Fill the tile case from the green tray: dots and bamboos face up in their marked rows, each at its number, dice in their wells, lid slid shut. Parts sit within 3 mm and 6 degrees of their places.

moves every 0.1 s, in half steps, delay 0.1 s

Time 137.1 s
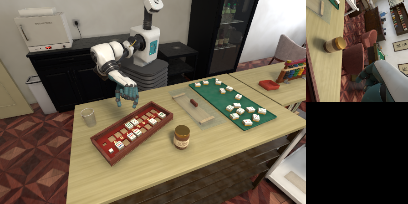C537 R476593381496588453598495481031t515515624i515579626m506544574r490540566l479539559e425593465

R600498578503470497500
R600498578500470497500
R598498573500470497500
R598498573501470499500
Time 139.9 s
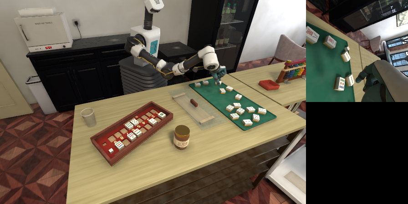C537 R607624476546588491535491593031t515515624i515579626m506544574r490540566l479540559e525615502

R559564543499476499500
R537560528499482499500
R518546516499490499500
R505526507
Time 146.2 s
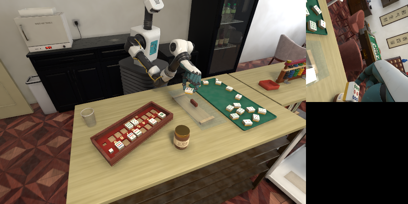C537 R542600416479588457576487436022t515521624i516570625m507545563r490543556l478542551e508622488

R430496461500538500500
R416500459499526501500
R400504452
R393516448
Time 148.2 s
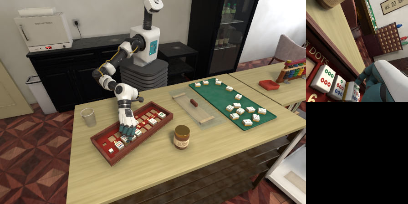C537 R464640374469588464557487419022t516521624i516570625m507545563r490543556l478542551e416608475

hold
hold
R499498504501500501500
R497502503503498503500
hold
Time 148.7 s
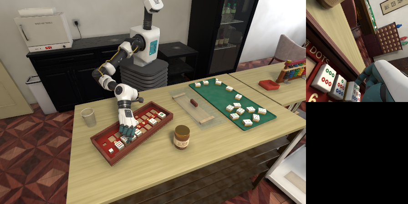C537 R464641374469588465557488419022t516521624i516570625m507545563r490543556l478542551e417609475

hold
hold
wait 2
R499504504
R499512504499502499500
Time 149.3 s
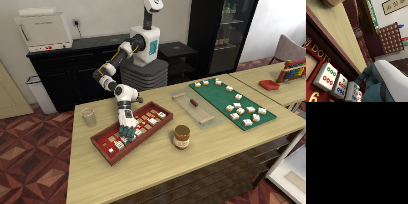C537 R464641374468588465558489419022t516521624i516570625m507545563r490543556l478542551e417609475

R499512504
hold
hold
hold
R497496503t500507499i500493499
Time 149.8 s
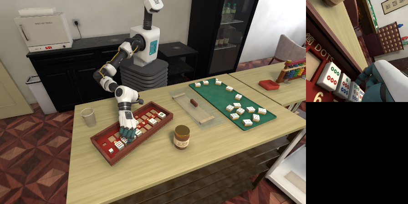C537 R464643374468588465557488419022t515521624i516570625m507545563r490543556l478542551e417611475

Rt501500500i500499500
R499492504t500498500i500502500
R499488504t500496500i501504500
R499482504
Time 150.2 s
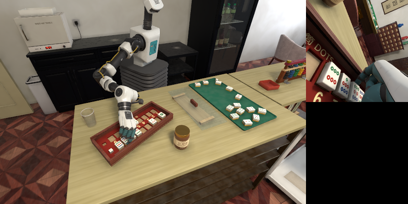C537 R464643374468588465557488419026t515518624i516573626m507545563r490543556l478542551e416609475

R499474504i500503500m500500501r500499501l500500501
R502458507t500500501m500499505r500498504l500498504
R510444509t500501500m500498507l500499503
R536438522503500497500t500501500m500499507r500498506l500499504
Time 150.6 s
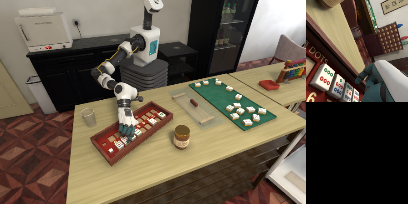C537 R464638375468588465557488419028t515517625i516576626m507544566r490542558l478541553e415606474

R564444537507500493500m500500506r500500504l501500503
R589458548509500490500i499500500r500500504l501500503
R600468553511502491500r500500502
R606474556511502491500r500500502l500500502
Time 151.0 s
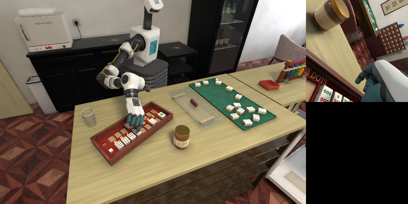C537 R480628383474592470556489418027t515518624i515576626m507543573r490541564l478540557e429617472

R606476556511502491500m500500501r500500502
R606478556509502490500
R606478556509502490500r500499501l500499501
R606480556508502491500
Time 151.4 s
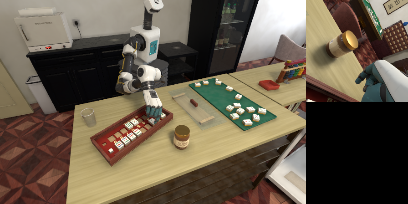C537 R499625392479595476555491417027t515518624i515576626m507543574r490541566l478540559e450626472

R606482556510502492500
R606486556511502491500l501500500
R606488556509500490500
R606492556509500490500
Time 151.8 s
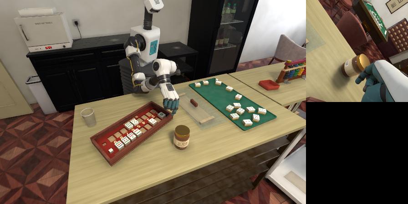C537 R523622405486598483553493416027t515518624i515576626m507543574r490540566l479540559e482630478

R606494556509502490500
R607494555509502490500
R606496556509502490500
R606498556509502490500
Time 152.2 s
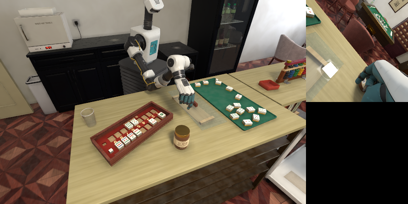C537 R545621416492599490552496415027t515518624i515576626m507543574r490540566l479540559e502628487

R606498556509502490500
R606500556509502490500
R606504556509500490500
R606510556509500490500
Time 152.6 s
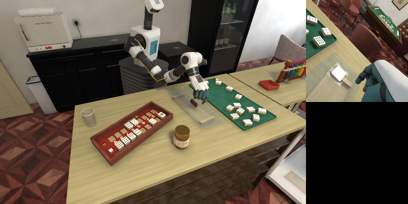C537 R563622425498600496550498414027t515518624i515576626m507543574r490540566l479540559e512625495

R604510555509502490500
R604512555509502490500
R606512556509502490500
R604514555509502490500
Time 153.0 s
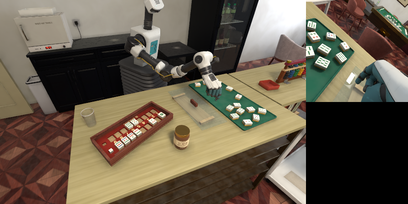C537 R585625436505600503550501413027t515518624i515576626m507543574r490540566l479540559e522619503

R603514553509502490500
R603514553509502490500
R597514554509500490500
R586510548505500491500
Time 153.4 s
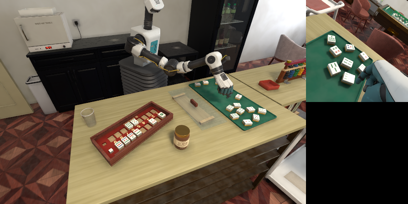C537 R608629448512599511549504413027t515518624i515576626m507543574r490540566l479540559e531609510

R568508538504500493500
R539502522
hold
hold
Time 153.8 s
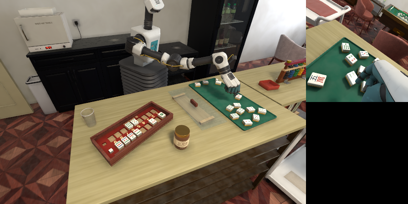C537 R618630453514598513549504413027t515518624i515576626m507543574r490540566l479540559e534603512

R497498503
hold
hold
B499500501
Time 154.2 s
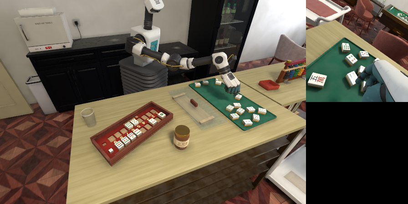C537 R618630453515598513549504413027t515518624i515576626m507543574r490540566l479540559e534603512

B496503511
B489506528
B482510545
B478511553
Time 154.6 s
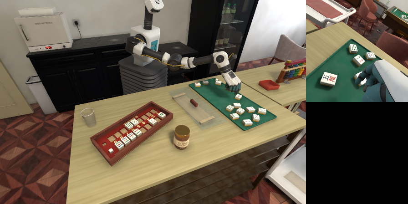C537 R623631462514598514553504415027t515518624i515576626m507543574r490540566l479540559e536603516

B480511550
B485508537
R498500493
hold
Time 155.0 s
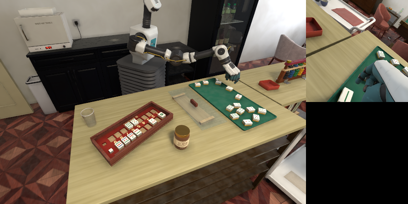C537 R633630491512598514563503423027t515518624i515576626m507543574r490540566l479540559e541603533

hold
hold
hold
hold
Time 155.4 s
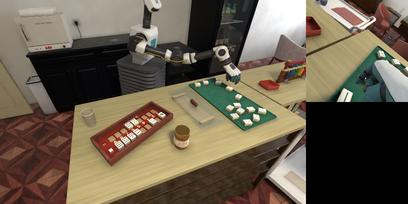C537 R633631489512598515563504423027t515518624i515576626m507543574r490540566l479540559e541603533

hold
hold
hold
hold
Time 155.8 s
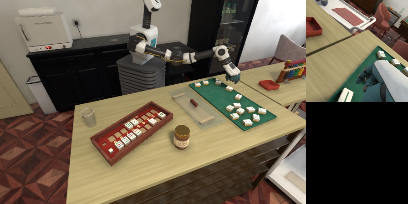C537 R633630489512598515563504423027t515518624i515576626m507543574r490540566l479540559e541603533

hold
R500516503t500498500i500502500
R502536504
R502552504
R503548503500502500500
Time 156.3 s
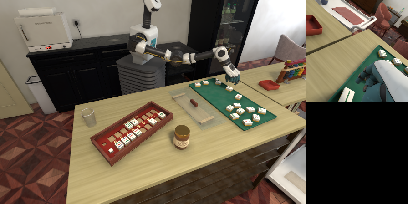C537 R633634489512598515563504423029t515516624i515578626m507543574r490540566l479540559e540604533

R500542503
R497530503
R497516503
hold
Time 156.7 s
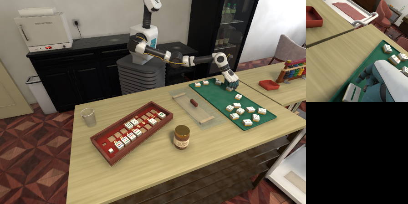C537 R634643489512598515563504422030t515516624i515578626m507543574r490540566l479540559e539607533

hold
hold
Rt500505500i500494500
hold
Rt500505500i500494500
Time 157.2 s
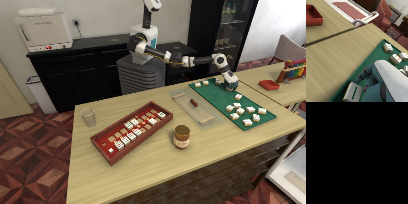C537 R634644489512598515562504422028t515517624i515577626m507543574r490540566l479540559e539607533

Rt500504500i500494500
Rt500499500i500498500
Rt500505499i501493498m500500499r500500499
Rt501511498i502489497m500500497r500500497l500500498
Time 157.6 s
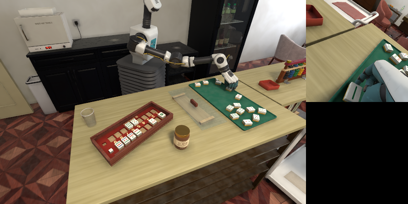C537 R634644489512598515563504422023t515519624i515571626m507543574r490540566l479540559e539607533

Rt501516497i502486497
Rm500500497r500500497l501500497
Rm500500497r500500497
R497494503i501486496m500500497r500500497l501500498
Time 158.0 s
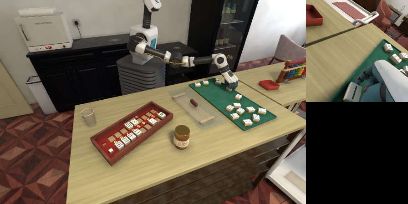C537 R634644489512598515563504422021t515521624i515570625m507543570r490540562l479540556e539607533

R497492503m500500497r500500497l500500498
R497486503
R497470503500498500500t502515497i502486497m500500497r500501497l500500498
R494450500500496500500
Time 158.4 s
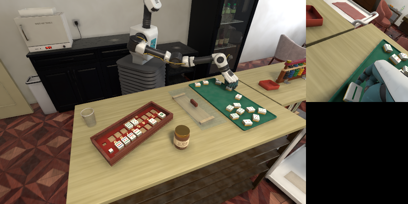C537 R634642489512598515563504422021t515521624i514570625m507543567r490540559l479540554e540607533

R477434487500492500500m500500497l500501498
R452432472500486500500
R424452455500482500500m500501498r499501499
R410478445501480501500
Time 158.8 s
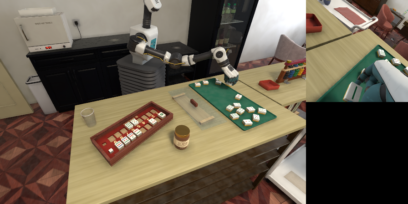C537 R628631486511598516568504427021t515521624i515570625m507543564r490541557l479541552e539608532

R401494437500478503500t500514497m500501499r500501499l500501499
R399496438500478503500
R399496438500478503500
R401496439501478501500r500502499
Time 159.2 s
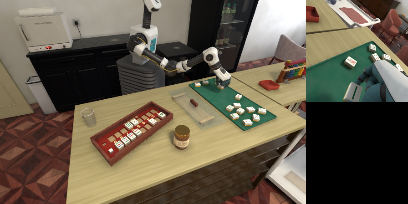C537 R606630472508598518579505439021t515521624i515570625m507545563r490542556l478542551e529621520

R399496438501478501500
R398496440501478501500
R399496438501480501500
R401496439500480500500
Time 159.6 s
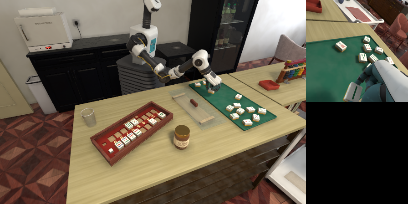C537 R586630459504598519587506451021t515521624i515570625m507545563r490543556l478542551e515627505

R401496439500478500500
R401496439501478501500
R401496439501480501500
R401496439501480501500
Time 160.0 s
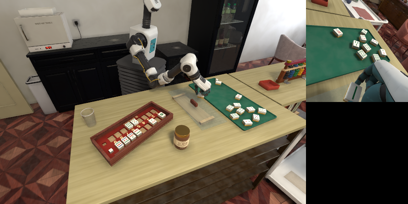C537 R567630446501598520593506464021t515521624i515570625m507545563r490543556l478542551e497628489

R401496439500482500500
R401496439500486500500
R401496439500492500500
R401496439
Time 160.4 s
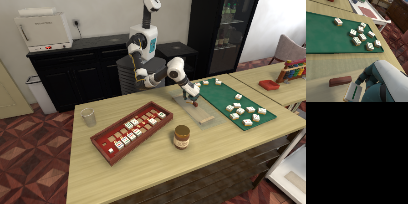C537 R547630434499598520596507474021t515521624i515570625m507545563r490543556l478542551e475622477

R401494439
R398494440
R400496441
R398496440
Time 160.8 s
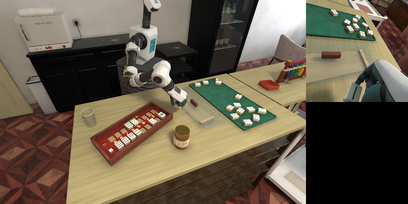C537 R529630423499598520596507474021t515521624i515570625m507545563r490543556l478542551e461616473

R401496439
R399496438
R402498441
R405496443
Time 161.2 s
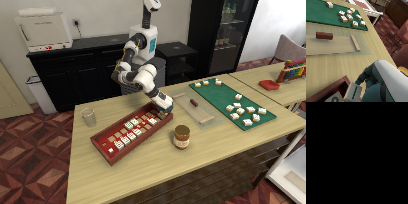C537 R507630408499598520596506474021t515521624i515570625m507545563r490543556l478542551e446604470

R419496453
R435496465
R462496482
hold
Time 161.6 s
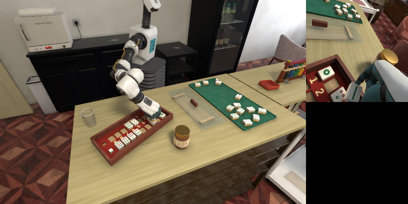C537 R494630400499598520596506474021t515521624i515570625m507545563r490543556l478542551e448600468

hold
hold
hold
hold
R500496508
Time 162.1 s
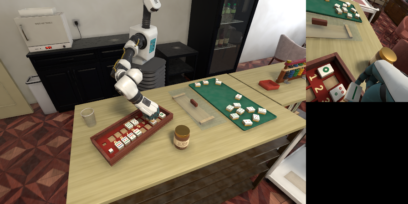C537 R494630400499598520596507474021t515521624i515570625m507545563r490543556l478542551e448600468

hold
hold
hold
hold
B503504497
